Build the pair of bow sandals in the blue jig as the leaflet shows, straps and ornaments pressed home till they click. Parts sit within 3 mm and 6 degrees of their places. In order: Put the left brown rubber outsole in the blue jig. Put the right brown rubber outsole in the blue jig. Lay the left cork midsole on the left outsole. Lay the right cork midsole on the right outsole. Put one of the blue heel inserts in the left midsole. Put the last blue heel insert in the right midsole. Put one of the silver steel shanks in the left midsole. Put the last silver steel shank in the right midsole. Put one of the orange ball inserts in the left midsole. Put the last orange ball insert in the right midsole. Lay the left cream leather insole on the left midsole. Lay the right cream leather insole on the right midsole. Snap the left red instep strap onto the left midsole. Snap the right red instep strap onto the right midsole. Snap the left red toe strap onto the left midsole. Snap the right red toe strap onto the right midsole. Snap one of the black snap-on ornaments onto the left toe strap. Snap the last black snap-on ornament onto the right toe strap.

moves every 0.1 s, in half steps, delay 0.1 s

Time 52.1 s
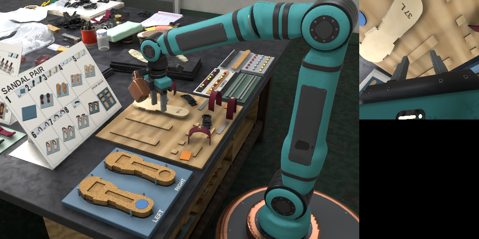C534 R476686551500600499558499418051

R512518645502496500500
R512522637
R511526627502496500500
R510528605
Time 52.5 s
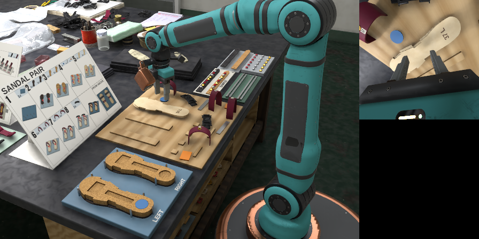C534 R478690576500600498559499419051

R507528579
R504526550
R503522528
R501516512
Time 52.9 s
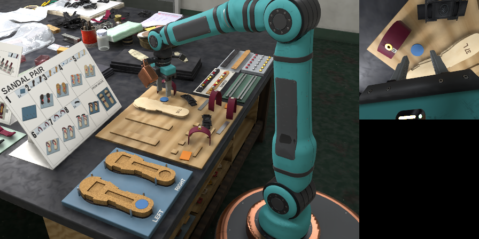C534 R479695587500600499560499420051

hold
hold
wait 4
R499498496
hold
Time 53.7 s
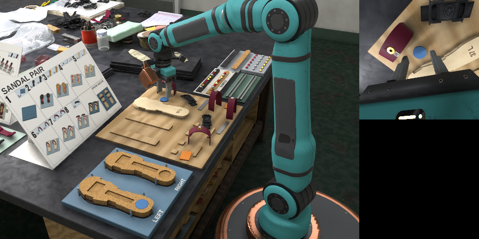C534 R479697588500600499560499420051

hold
hold
R501506498502498501500
R503516497502496501500
